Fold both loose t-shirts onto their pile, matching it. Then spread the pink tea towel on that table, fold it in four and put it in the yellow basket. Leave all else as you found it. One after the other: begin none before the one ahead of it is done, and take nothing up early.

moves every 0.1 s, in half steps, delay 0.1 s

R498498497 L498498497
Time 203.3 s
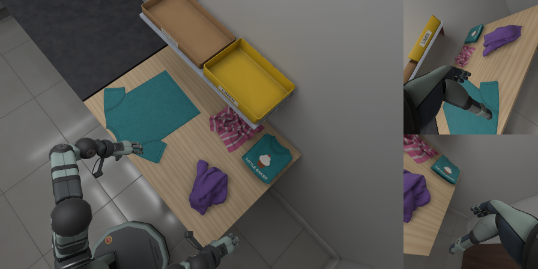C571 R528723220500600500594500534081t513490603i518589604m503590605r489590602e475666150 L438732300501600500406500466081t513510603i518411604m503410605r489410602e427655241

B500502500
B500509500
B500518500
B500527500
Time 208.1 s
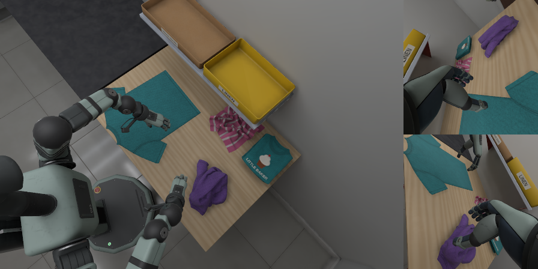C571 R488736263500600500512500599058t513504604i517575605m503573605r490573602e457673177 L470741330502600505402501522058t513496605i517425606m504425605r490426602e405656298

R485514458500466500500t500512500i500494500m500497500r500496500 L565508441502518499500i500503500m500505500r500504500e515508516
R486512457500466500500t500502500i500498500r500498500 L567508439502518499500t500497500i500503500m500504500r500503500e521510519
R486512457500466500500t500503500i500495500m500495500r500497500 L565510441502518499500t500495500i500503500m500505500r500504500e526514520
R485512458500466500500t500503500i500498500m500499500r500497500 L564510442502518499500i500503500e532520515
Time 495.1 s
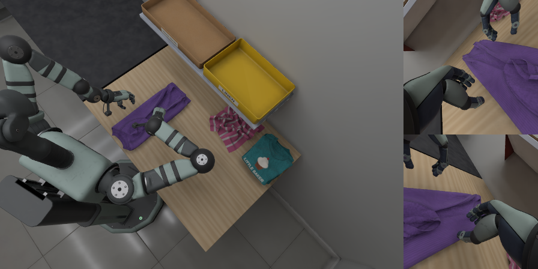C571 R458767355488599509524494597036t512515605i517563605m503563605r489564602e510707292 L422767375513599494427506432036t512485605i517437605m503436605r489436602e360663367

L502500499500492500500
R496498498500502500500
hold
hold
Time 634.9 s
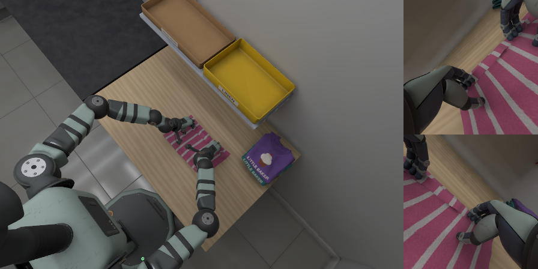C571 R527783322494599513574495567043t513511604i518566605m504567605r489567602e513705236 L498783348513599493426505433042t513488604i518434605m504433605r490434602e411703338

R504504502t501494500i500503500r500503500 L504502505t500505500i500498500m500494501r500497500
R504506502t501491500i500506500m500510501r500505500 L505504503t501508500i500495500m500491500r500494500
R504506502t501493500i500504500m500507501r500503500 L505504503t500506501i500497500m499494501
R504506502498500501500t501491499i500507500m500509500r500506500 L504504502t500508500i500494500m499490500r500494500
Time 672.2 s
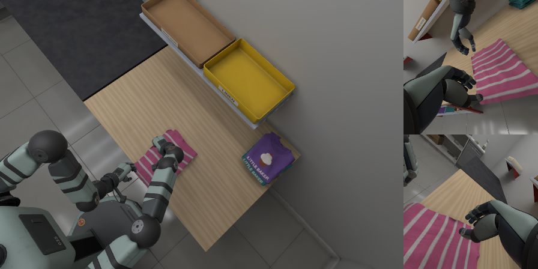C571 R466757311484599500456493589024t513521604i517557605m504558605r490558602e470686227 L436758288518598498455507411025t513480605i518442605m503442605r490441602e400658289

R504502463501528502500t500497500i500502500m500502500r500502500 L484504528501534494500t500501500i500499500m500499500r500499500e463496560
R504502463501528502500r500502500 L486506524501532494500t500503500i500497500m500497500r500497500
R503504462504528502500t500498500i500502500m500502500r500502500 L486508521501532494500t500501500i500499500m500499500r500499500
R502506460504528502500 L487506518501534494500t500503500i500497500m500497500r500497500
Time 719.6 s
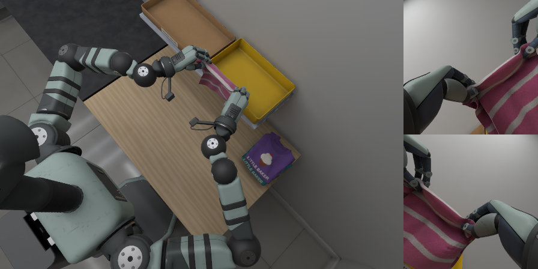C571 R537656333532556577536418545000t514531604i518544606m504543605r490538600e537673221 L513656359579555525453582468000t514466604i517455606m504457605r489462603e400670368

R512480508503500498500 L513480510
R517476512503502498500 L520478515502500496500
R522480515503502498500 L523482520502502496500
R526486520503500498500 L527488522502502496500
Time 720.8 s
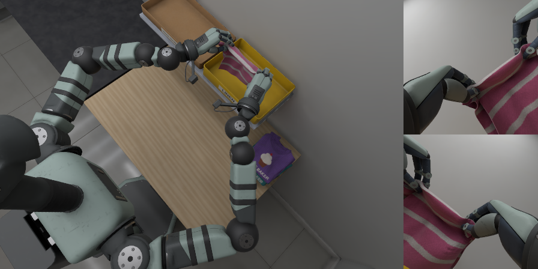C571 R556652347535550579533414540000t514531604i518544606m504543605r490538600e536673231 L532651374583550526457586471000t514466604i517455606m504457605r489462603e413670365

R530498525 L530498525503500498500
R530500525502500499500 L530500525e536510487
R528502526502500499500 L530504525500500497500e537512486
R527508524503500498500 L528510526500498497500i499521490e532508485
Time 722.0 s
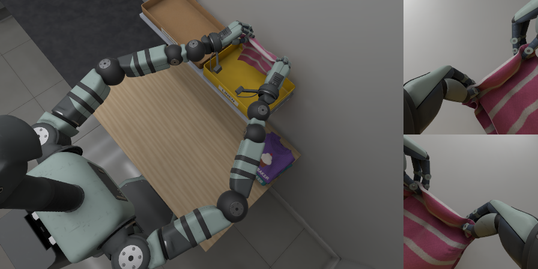C571 R576662365536546581530412536000t514531604i518544606m504543605r490538600e529675250 L553662392584546528461588474000t514466604i517455606m504457605r489462603e433674356

R519522518 L519522518
R517520515 L517522515
R513516510 L512518511
R508510507 L505510506
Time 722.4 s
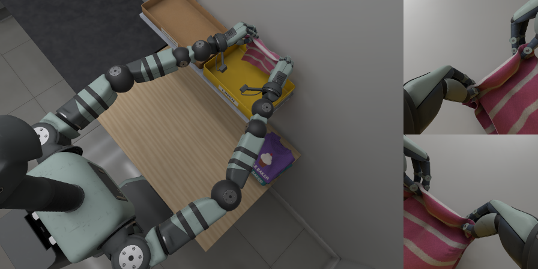C571 R580667369536546581530412536000t514531604i518544606m504543605r490538600e525676257 L557666395584546528461588474000t514466604i517455606m504457605r489462603e440675350

R501504502 L500504500
L496500498
hold
hold
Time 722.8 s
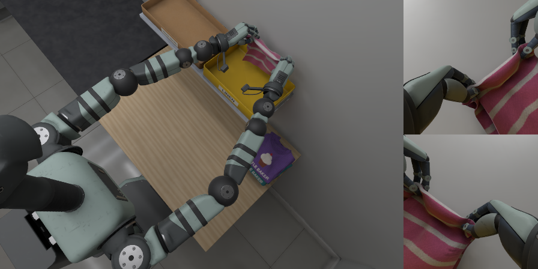C571 R581667370536546581530412536000t514531604i518544606m504543605r490538600e524676259 L558667396584546528461588474000t514466604i517455606m504457605r489462603e442675348

hold
hold
L492496493
R493498495 L489496493
hold
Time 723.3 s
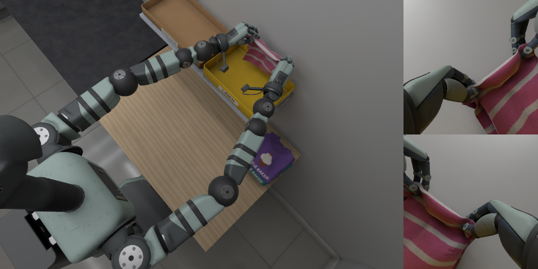C571 R581667370536546581530412536000t514531604i518544606m504543605r490538600e524676258 L557667396584546528461588474000t514466604i517455606m504457605r489462603e441675349

hold
R496498495
hold
hold
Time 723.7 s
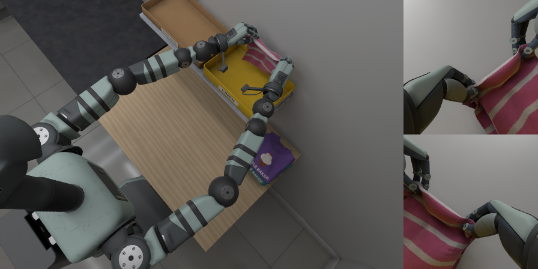C571 R581667369536546581530412536000t514531604i518544606m504543605r490538600e524676258 L557667396584546528461588474000t514466604i517455606m504457605r489462603e441675349

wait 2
R495502497 L495504497
R496508495 L496510498498500501500
R498516497498500501500 L498516497497500502500
R498518497498500504500 L496518495497500502500
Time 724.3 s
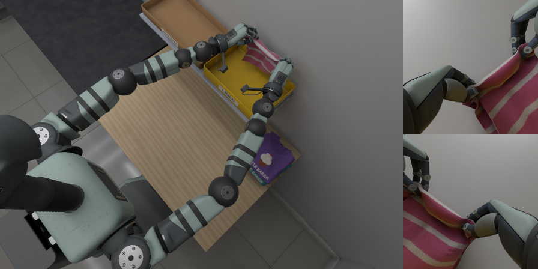C571 R581669369536546581530412537000t514531604i518544606m504543605r490538600e524677258 L557668396584546528461588473000t514466604i517455606m504457605r489462603e442676349

R495518497497500505500 L495520494497500502500
R493516495495500504500 L492516493497500505500
R487510490494500505500 L486510488495500507500
R479508481492500506500e513512482 L478506482493500508500
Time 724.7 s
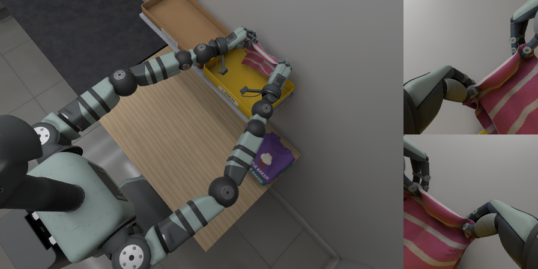C571 R581673370535550579533414539000t514531604i518544606m504543605r490538600e525678257 L557673395583550526458586471000t514466604i517455606m504457605r489462603e440676350

R476506476492500506500e516510472 L473506478495500509500e472508522
R476508476492500506500 L473504478495500509500e475506520
R478508479491500507500 L477508480495502509500
R481508482491500507500 L479508481493502511500
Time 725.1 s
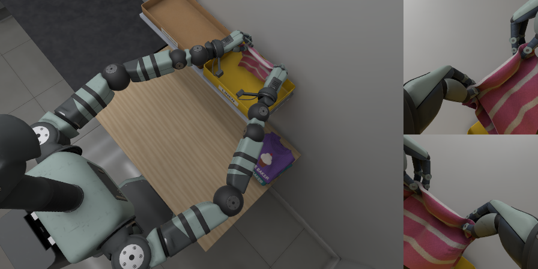C571 R576675365532556576537418544000t514531604i518544606m504543605r490538600e529679250 L552675391579556524452581467000t514466604i517455606m504457605r489462603e432677356

R480510485491498507500 L481510482493500511500
R481512482489498509500 L482510484493500511500
R481512482489500509500 L482510484493500511500
R482512484489500509500 L481510482493500511500
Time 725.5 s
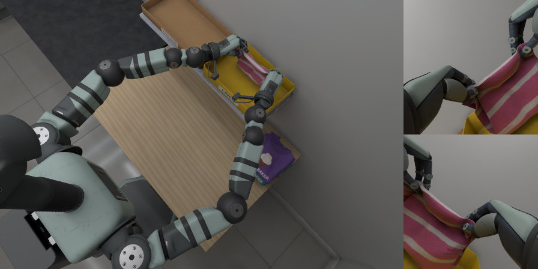C571 R572679361528565571543425551000t514531604i518544606m504543605r490538600e531678245 L548678388574565520445574462000t514466604i517455606m504457605r489462603e428676359

R482512487489500509500 L482512484493500511500
R483512485491500507500 L482514487492500512500
R485514484491500507500 L483516485492500512500
R485516484489500509500 L485516484493500511500
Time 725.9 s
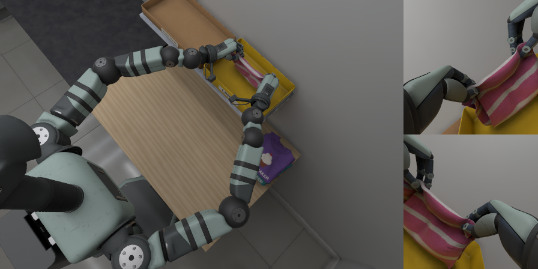C571 R569682359524571567546431556000t514531604i518544606m504543605r490538600e532677243 L545682385569571517440568458000t514466604i517455606m504457605r489462603e426675360

R484516487489500509500 L484516487494500512500
R484518487489500509500 L484516487494500512500
R484518487489500509500 L484516487493502511500
R484516487489500509500 L484516487492502512500e505506496
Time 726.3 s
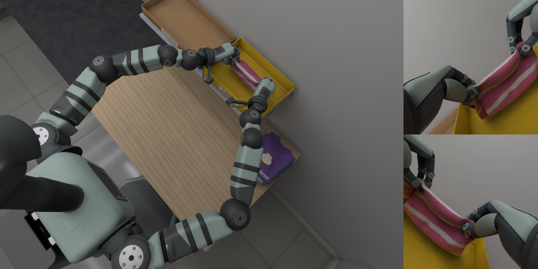C571 R566686356519577561551439561000t514531604i518544606m504543605r490538600e533676242 L542686382562577513434561455000t514466604i517455606m504457605r489462603e425674360

R486516488490500510500 L486516486492500512500e509504498
R487518487489500509500e498500507 L486518486492500512500
R487518487489500509500e499504508 L487516487492500512500
R488516489489500509500 L487516490493500511500m500509495
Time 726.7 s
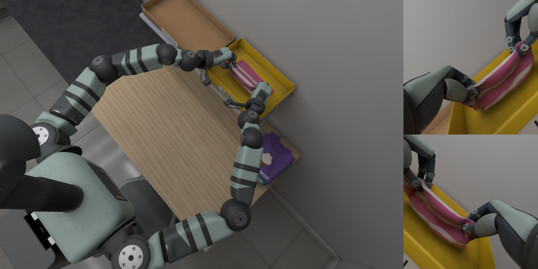C571 R563691353513584553555449566000t514531604i518544606m504543605r490538600e533676242 L539691379554584507429550451000t514466604i517455606m504457605r489462603e425674360

R491510492492500506500 L491510492495500509500
R492506493494500505500 L493506495
Rt503531484 L496502495498500504500m501508496
hold
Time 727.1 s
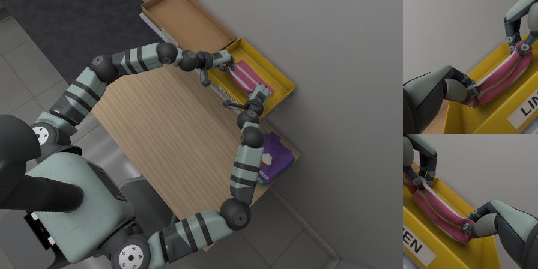C571 R562693352509586549557455568000t514531604i518544606m504542605r490538600e532676243 L538693378550586504426545450000t514466604i517455606m503458605r489462603e426673360

L498498497
hold
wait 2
R497498500 L497498500
R498498501 L500498500
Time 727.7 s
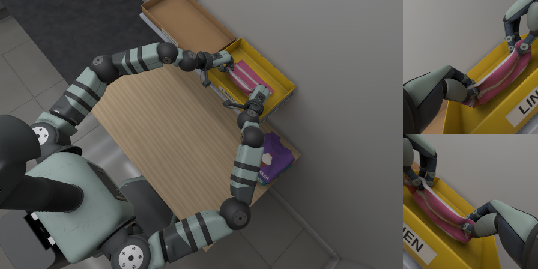C571 R562693352509586549557455568000t514531604i518544606m504543605r490538600e532676243 L538693378550587504426545450000t514466604i517455606m503458605r489462603e426673360

L500498500
hold
hold
hold
R493498495502500499500 L493498495502500499500
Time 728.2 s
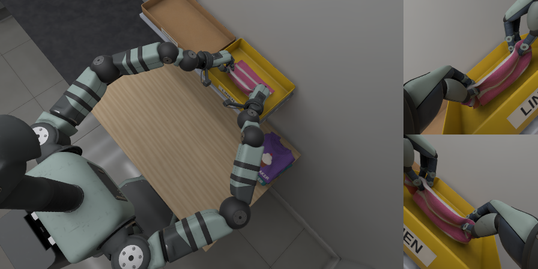C571 R562693353510586549557455568000t514531604i518544606m504543605r490538600e532675244 L538693379550587504426545450000t514466604i517455606m503458605r489462603e426673360

R491498492 L490498490
R488498489 L487498490502500499500
R488498489502500499500 L488498492
R490498490 L488498492500500497500
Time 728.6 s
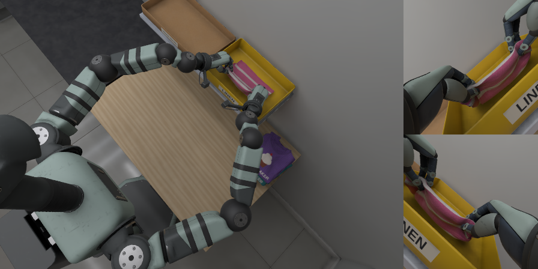C571 R560693351510586550557453568000t514531604i518544606m504543605r490538600e533676241 L537693377551586505427546450000t514466604i517455606m503458605r489462603e424674361

R490498490 L490498490
R490498490 L490498490502500499500
L492498493
hold
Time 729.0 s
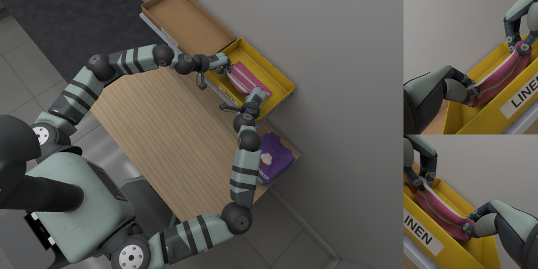C571 R559693350510586550557453568000t514531604i518544606m504543605r490538600e534677240 L535692376552585506427547451000t514466604i517455606m503458605r489462603e422674362

hold
R499498498502500499500
Rt502525489i498485493m500494496r500502501 L499498498t501478490i499516493m501505497r500498500
R499498498t500510497i499497498m499502499r499508502 L499496498t499493497i500504497m500498499r500495499
Rt499502500i500501499m499503500 Lt499500500i501500499m500497500r500491501
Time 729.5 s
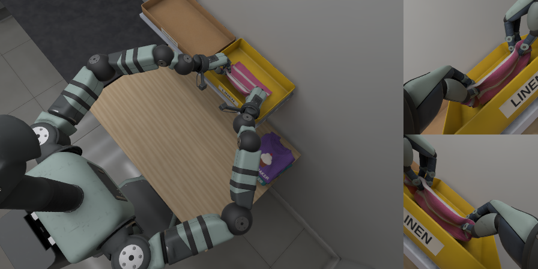C571 R559693350511585551557453567000t513532604i518545606m504543605r490539601e534677240 L535692376552585506427547451000t514466604i516454606m504457605r489461602e422674362

R499496498t499497500i500506500m500506500r499507500 Lt499506501i501496499m500493501r500488501
Rt499493500i500507499m500508500r500507500 L497498500t498510501i500494499m500491500r501493500
Rt499493500i500507499r500507500 Lt498509501i500494499r500494499
Rt500496500i500503499m500503500 L499498498t499504500i500497500m500497500
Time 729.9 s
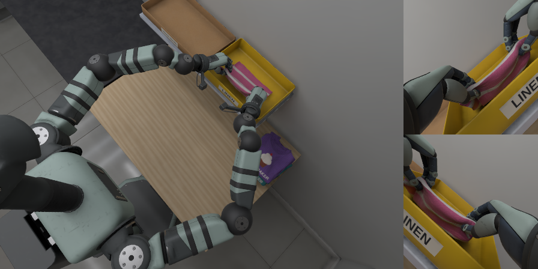C571 R559693350511585551556453567010t512528604i518551605m503551605r489549602e534677240 L535692376552585506427547451011t513472604i518449605m503448605r490450602e423674362

Rt500499500 Lt501500500
Rt501499500i500501500m500501500r500503500 Lt501501500i500499501m500499501r500497500
R499498498 Lm500499500
Rt500498500i500502501m500502500r500502500 Li500498500m500499500r500498500
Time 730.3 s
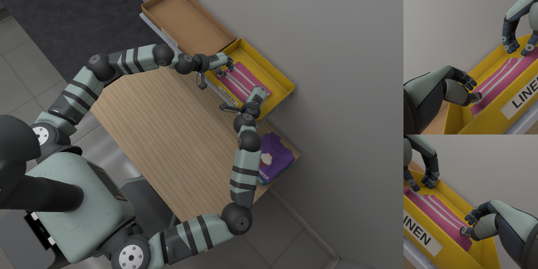C571 R559693350511585551557453567015t513525604i518554605m503553605r489554602e534676240 L535692376552585506427547451016t513475605i518446605m503446605r489446602e423674362

Rt500497500i500503500m500503500r500503500 L499498498t500503500i500497500m500497500r500497500
R499498498t500498500i500501500m500502500r500502500 Lt500501500i500499500m500499500r500499500
R500498500t500496500i500503500m500504500r500504500 L499496498t500504500i500496500m500496500r500496500
Li500497500r500497500
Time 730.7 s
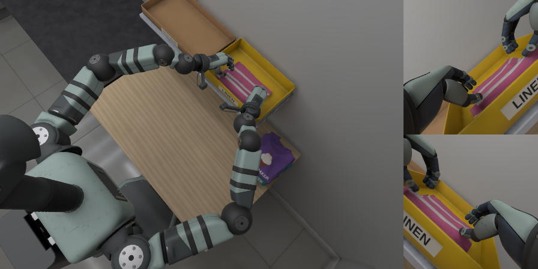C571 R560693350511585551557453567021t513522604i518556605m503557605r489557602e533676240 L536692376552585506427547451021t513477605i518444606m503444605r489443602e423674361

L497498500
hold
hold
hold
R500492500497500500500t500501500m500499500r500499500 L500492500498500501500t500499500i500501500m500501500r500501500
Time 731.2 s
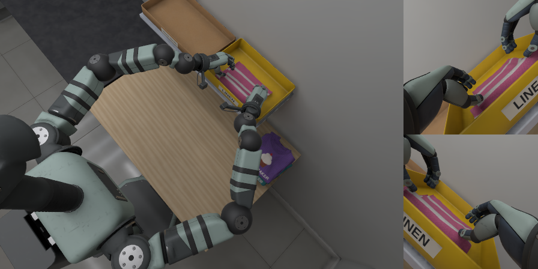C571 R560693350511585551556453567026t512520604i518558605m503559605r489559602e533676240 L536692376552585506427547451026t513480605i518441606m503441605r489441602e423674361

R501486502t500502500i500499500 L504486502t500498500i500502500m500502500r500502500
R505484506498500501500t500504500r500495500 L507484505498500504500t500495499i500503499
R507488509497500502500t501508498i500496499m500498499r500494500 L511488507498500504500t500498500i500502500
R512492516497500502500t500501500i500499500m501500500r500498500 L519494511497500502500m500501500r500501500
